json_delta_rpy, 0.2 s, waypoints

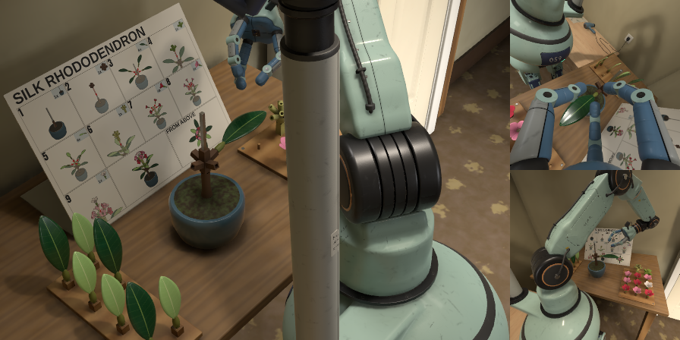R 349 -135 277, -45 77 -44, 87 49 -3, 30, tips 0 -23 147, 20 11 146, -20 12 147. Base. Camera -371 667 1016, 49 -56 -66, -75 -66 0

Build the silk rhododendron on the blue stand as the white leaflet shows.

{"arm": {"position": {"x": 28.9, "y": 29.8, "z": 26.6}, "rotation": {"roll": -11.9, "pitch": 4.1, "yaw": 7.6}, "grip": 0.22, "index": {"index_x": -0.4, "index_y": 0.4, "index_z": 0.6}, "middle": {"middle_x": -0.1, "middle_y": 0.0, "middle_z": 0.0}}, "base": {"forward": -0.1, "left": -0.2, "turn_left": 0.0}}
